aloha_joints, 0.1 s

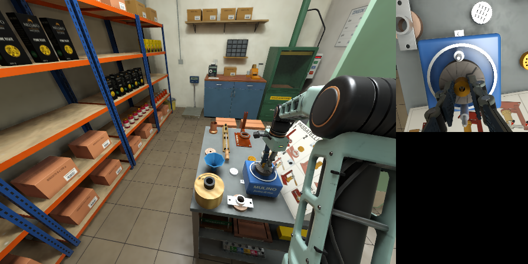R joints 10 28 2 92 -2 60 -112, 542 -79 965, 0 -1 -100, 97 25 0, 23. Torso joints 311. Base. Head 12 33. Camera 6 154 1467, 82 18 -55, 22 -98 0
[0.179, 0.484, 0.040, 1.605, -0.028, 1.054, -1.953, 0.17, 0.311, 0.000, 0.000, 0.000, 0.217, 0.580]

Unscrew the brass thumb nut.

[0.237, 0.494, 0.116, 1.596, -0.066, 1.066, -2.377, 0.00, 0.311, 0.000, 0.000, 0.000, 0.217, 0.580]
